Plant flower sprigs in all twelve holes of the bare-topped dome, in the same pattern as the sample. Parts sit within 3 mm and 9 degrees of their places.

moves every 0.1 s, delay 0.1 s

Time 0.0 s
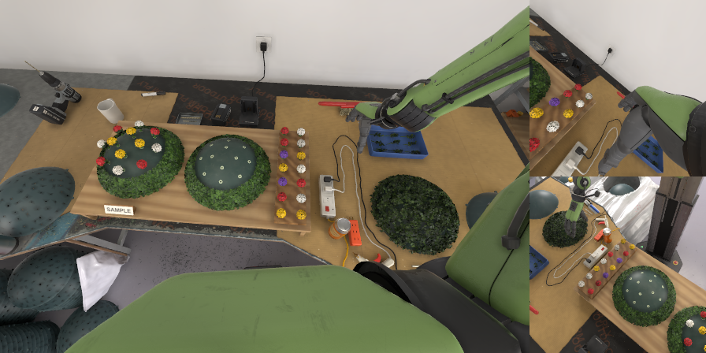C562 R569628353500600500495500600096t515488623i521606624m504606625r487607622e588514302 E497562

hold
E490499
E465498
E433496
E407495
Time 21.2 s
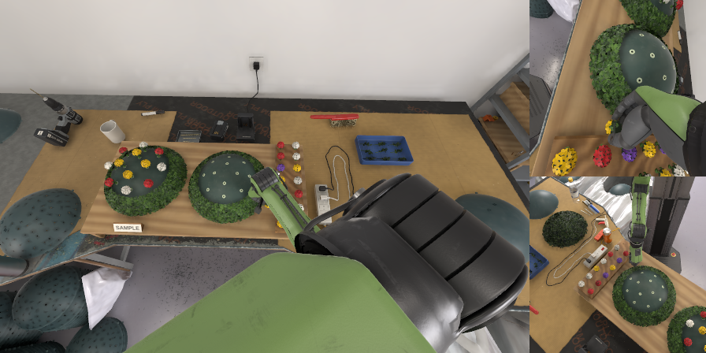C560 R504693330550586494425547547023t515528625i524566626m507567625r490540563e541635264 E467560

R496498494491485494500
R496498494491485494500
R495499494490484495500
R495500494490484495500
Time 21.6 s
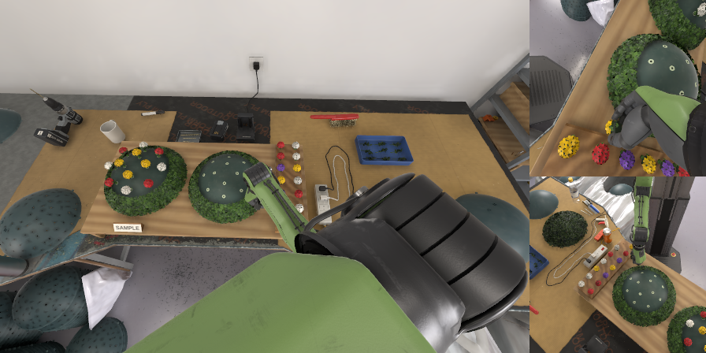C560 R503692328559581496422558522023t515528625i524566626m507567625r490540563e535635267 E467560

R496500494489485496500
R496500494489485496500
R496500493489484497500
R496501493489484497500
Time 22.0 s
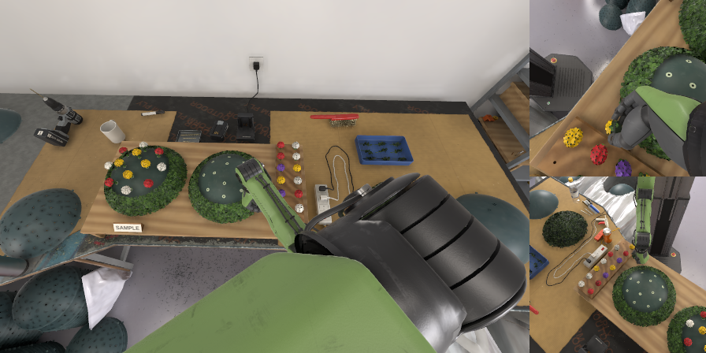C560 R501692326564576498424564494023t515528625i524566626m507567625r490540563e529635271 E467560

R496501494489485498500
R496501494489485498500
R496501494488485499500
R496502493488485499500
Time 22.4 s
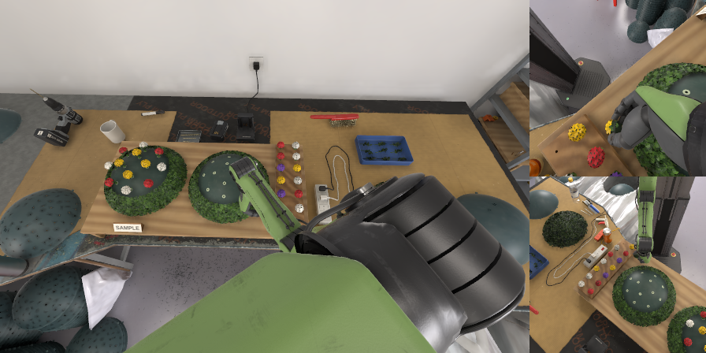C560 R500693323567574501430563467023t515528625i524566626m507567625r490540563e524633275 E467560

R496502494488485499500
R497502494488485500500
R497502494488485500500
R497503494488486501500
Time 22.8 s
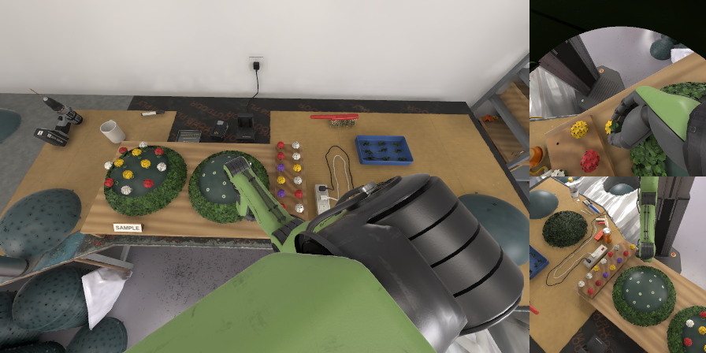C560 R499693321567574503440557444023t515528625i524566626m507567625r490540563e519632278 E467560

R496503494487486501500
R497503494487486501500
R497504495487486502500
R497504495487486503500
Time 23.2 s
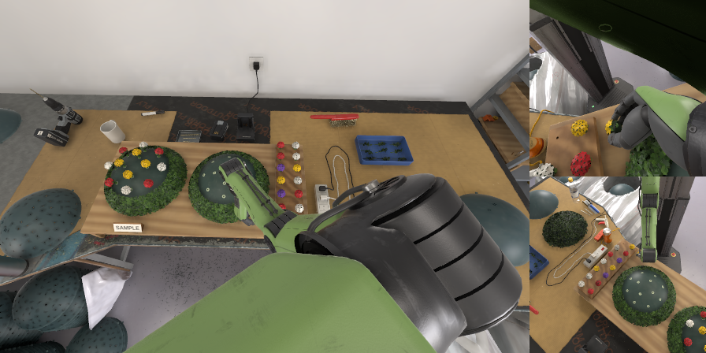C560 R497695318565576503455542421023t515528625i524566626m507567625r490540563e514630282 E467560

R498504495487486503500
R498505496487487503500
R498505497487487504500
R498505497487487504500
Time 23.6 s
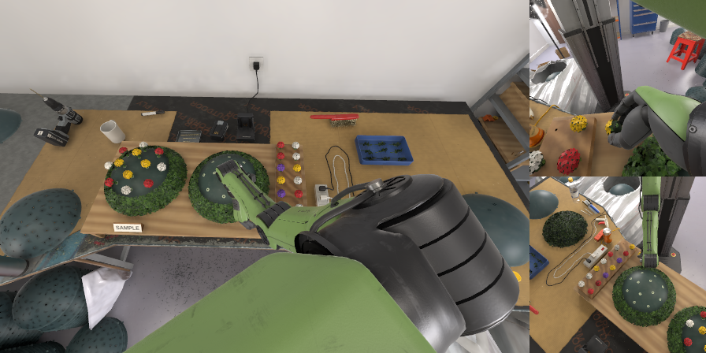C560 R496697316562579501471524407023t515528625i524566626m507567625r490540563e510627288 E467560

R499506497487487505500
R499507498488488505500
R500510498495492507500
R501512498504496508500
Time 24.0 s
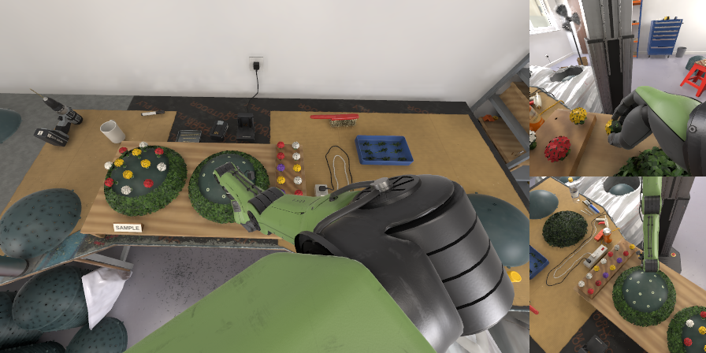C560 R496700315556583498488505401023t515528625i524566626m507567625r490540563e505622295 E467560

R502510497509499509500
R502505498510501507500m500499500
R501502499506501504500t500501500i500499500m500499500
Rt500499500i500501500m500501500
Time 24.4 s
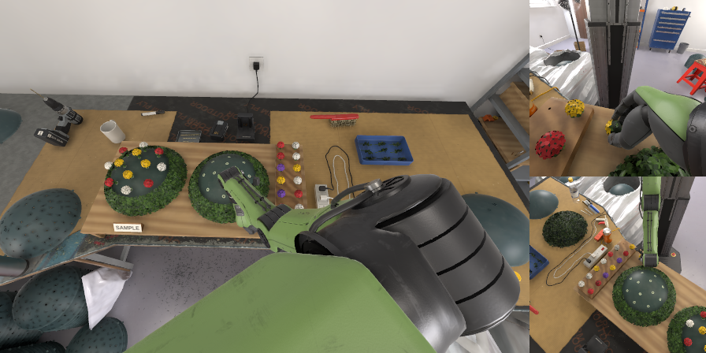C560 R496704315547588507489514402023t515528625i524566626m507567625r490540563e510628286 E467560

Rt500498500i500503500m500502500
Rt500496500i500504500m500504500
Rt500495500i500505500m500505500
Rt500492500i500507500m500507500r500500501
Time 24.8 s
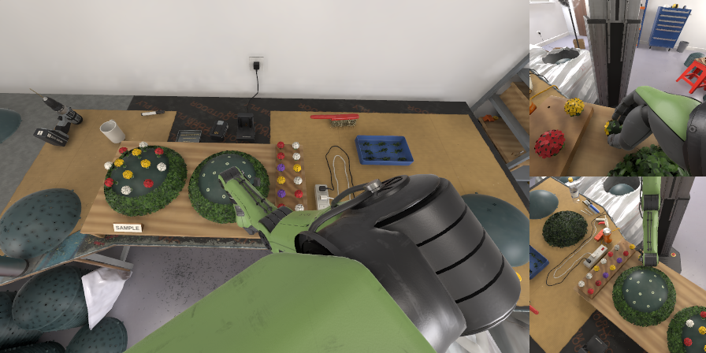C560 R496704315546588508488515402027t515526625i524569626m507569625r490540563e511628285 E467560

Rm500505500r500500502
R500500500r500500503
hold
hold
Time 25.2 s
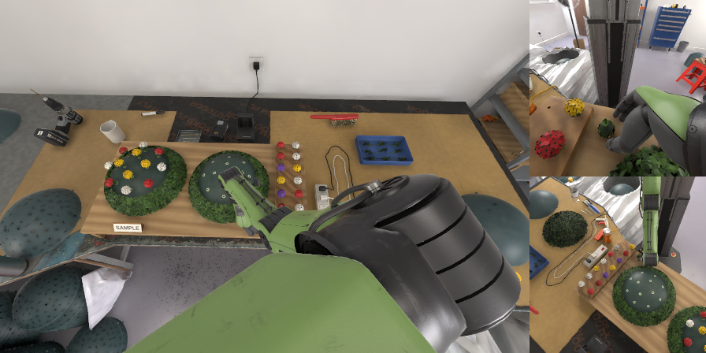C560 R496704315546588508488515402041t515519625i524575626m507575625r490540565e511628285 E467560

hold
hold
hold
R498498501495499497500
R497495501490498493500
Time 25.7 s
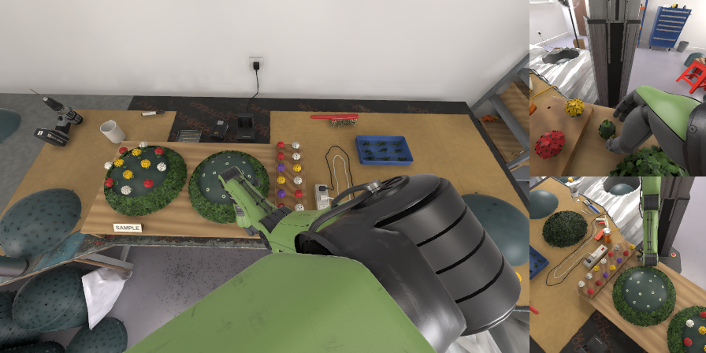C560 R496704315546588508488515402042t515518625i524575626m507575625r490540566e511628285 E467560

R494488502488498491500
R493483502488498492500
R494482502494501494500
R496485503502504496500
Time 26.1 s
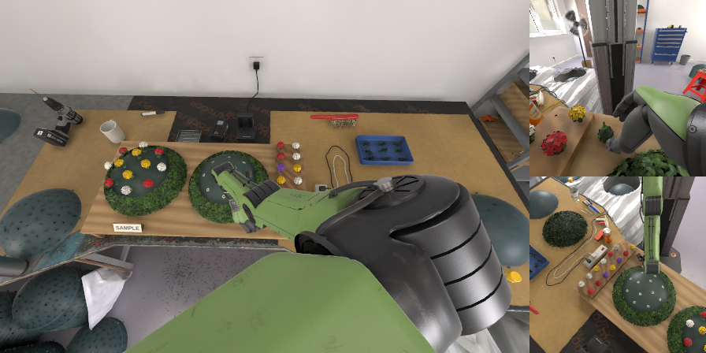C560 R494700315555583496492501400042t515518625i524575626m507575625r490540566e502619298 E467560

R497488507509508498500
R496489513514510499500
R496491516516511500500
R496493517516511501500
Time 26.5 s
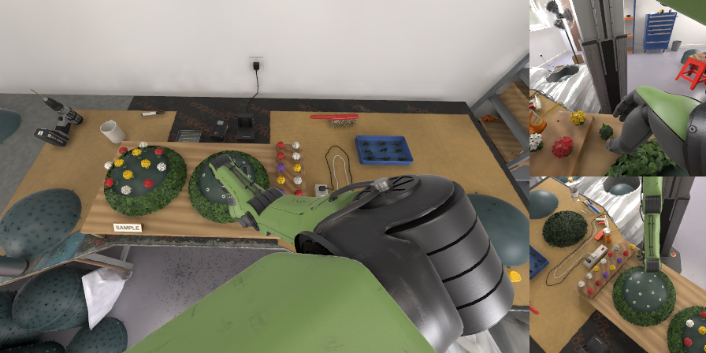C560 R492693320558581500480514403042t515518625i524575626m507575625r490540566e504622294 E467560

R497493516515511501500
R498493516515511501500
R499493515515512501500
R500493514515512501500
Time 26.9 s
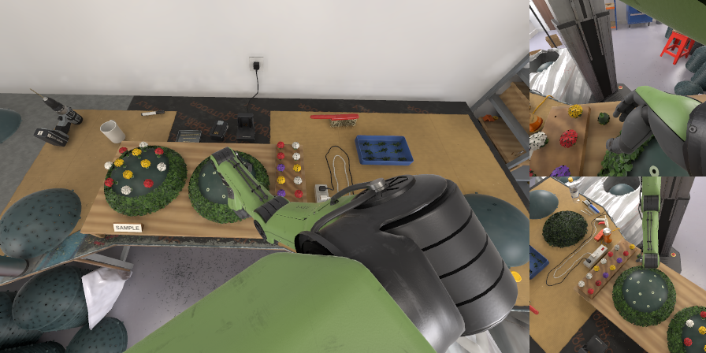C560 R491690327558581510465535413042t515518625i524575626m507575625r490540566e508625290 E467560

R501493514515512502500
R502493513514512502500
R504493512514513502500
R505494510514513503500
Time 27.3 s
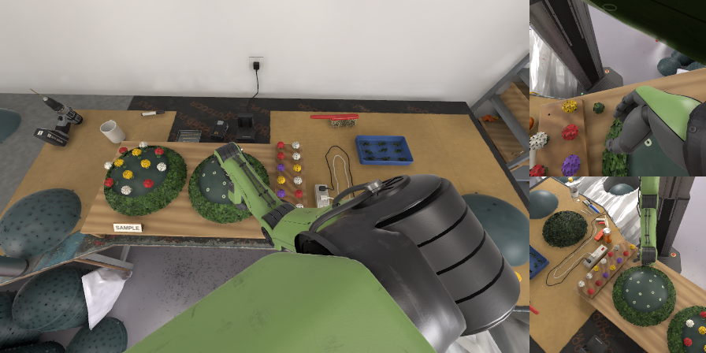C560 R491687333558580516449551431042t515518625i524575626m507575625r490540566e513628287 E467560

R507494508514512504500
R509494506514513504500
R510494504514513504500
R510494502513513505500
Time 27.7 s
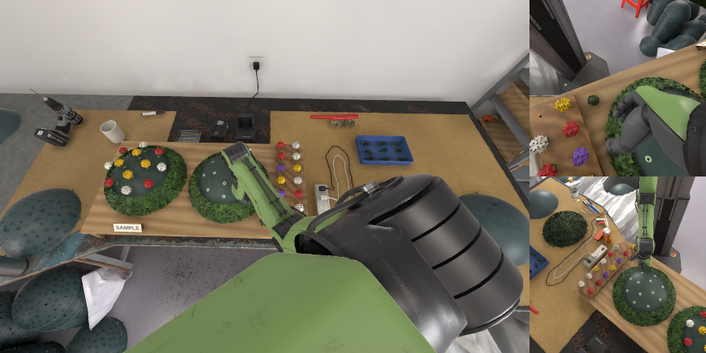C560 R494684336558579522435560454042t515518625i524575626m507575625r490540566e519631282 E467560

R510495500513512505500
R511496499513512506500
R512496498513512506500
R512496497513513507500
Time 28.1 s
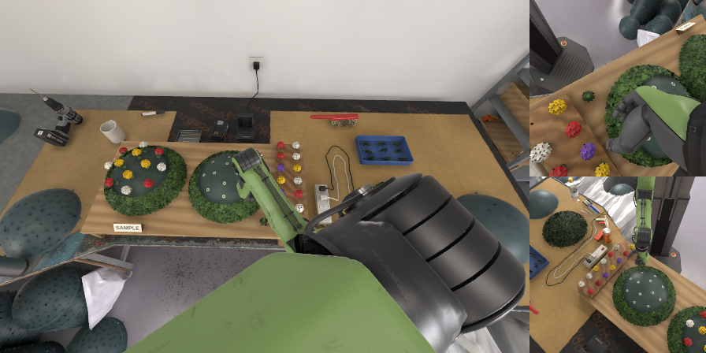C560 R498682336556579526425561476042t515518625i524575626m507575625r490540566e527634274 E467560

R512497496512513508500
R512498495512512508500
R512498495512511509500
R511498494512511510500
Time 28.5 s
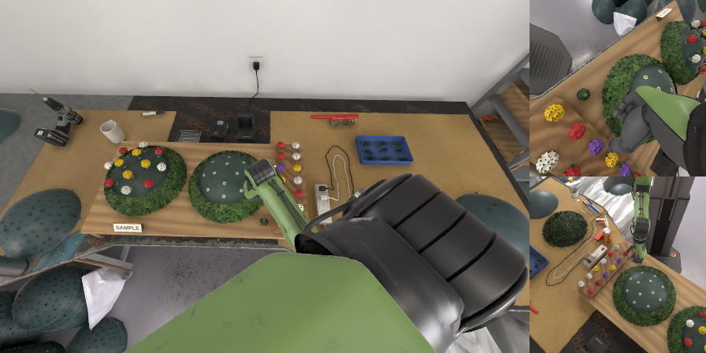C560 R503681334552580531415553504042t515518625i524575626m507575625r490540566e538635264 E467560

R512498494511511510500
R512498494511511511500
R511498494511510512500
R511499493511510513500
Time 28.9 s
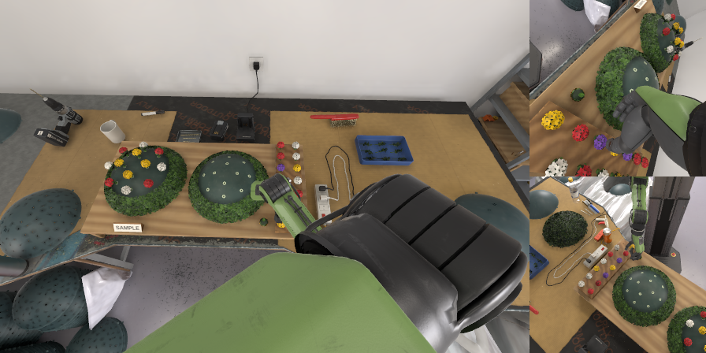C560 R507680332545582536411539524042t515518625i524575626m507575625r490540566e549634254 E467560

R511499492510509514500
R512498492509508515500
R512498492508507515500
R512499493507506516500
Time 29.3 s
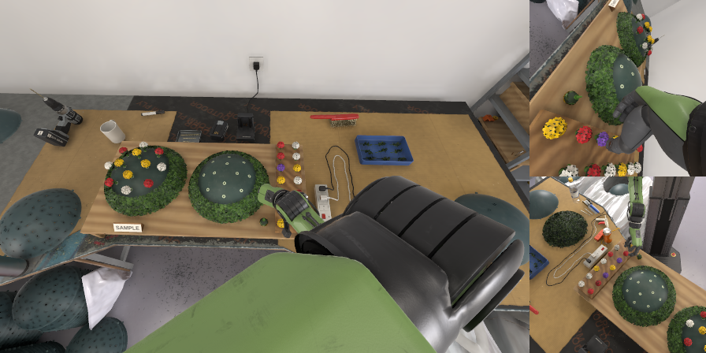C560 R512679329532584543410512541042t515518625i524575626m507575625r490540566e562630244 E467560

R513500493506505518500
R514500491505504518500
R516499489502503519500
R517499488500502519500
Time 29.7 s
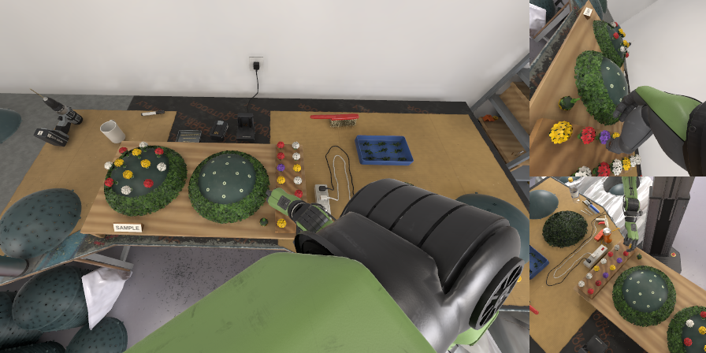C560 R516679326515586548413489547042t515518625i524575626m507575625r490540566e577622240 E467560

R521501485496501518500
R522502484493500517500
R519504485492501514500
R514507489493502511500
